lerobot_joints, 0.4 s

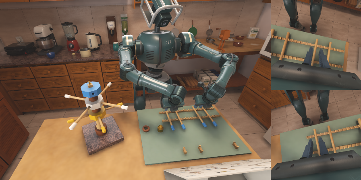R joints 84 4 -96 59 -68 99 -124, 443 0 77, -49 0 -87, 0 100 0, 21. L joints 83 33 -93 77 -73 103 -134, 443 185 78, -48 0 -87, 0 100 -1, 21. Torso joints 439. Base. Camera 1062 -244 655, -82 6 -56, 9 100 -3
{"right_j1.pos": 84.4, "right_j2.pos": 4.4, "right_j3.pos": -95.7, "right_j4.pos": 59.3, "right_j5.pos": -67.8, "right_j6.pos": 98.8, "right_j7.pos": -124.3, "right_grip.pos": 19, "left_j1.pos": 83.3, "left_j2.pos": 33.0, "left_j3.pos": -93.1, "left_j4.pos": 77.5, "left_j5.pos": -73.4, "left_j6.pos": 102.7, "left_j7.pos": -134.5, "left_grip.pos": 19, "t1.pos": 439.0, "forward.pos": 0.0, "left.pos": 0.0, "turn_left.pos": 0.0}

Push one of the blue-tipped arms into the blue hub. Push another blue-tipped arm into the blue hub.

{"right_j1.pos": 83.5, "right_j2.pos": 4.1, "right_j3.pos": -96.1, "right_j4.pos": 58.6, "right_j5.pos": -68.4, "right_j6.pos": 98.1, "right_j7.pos": -124.8, "right_grip.pos": 19, "left_j1.pos": 82.4, "left_j2.pos": 32.6, "left_j3.pos": -93.3, "left_j4.pos": 76.7, "left_j5.pos": -73.9, "left_j6.pos": 102.0, "left_j7.pos": -134.8, "left_grip.pos": 19, "t1.pos": 438.9, "forward.pos": 0.0, "left.pos": -0.1, "turn_left.pos": 0.0}
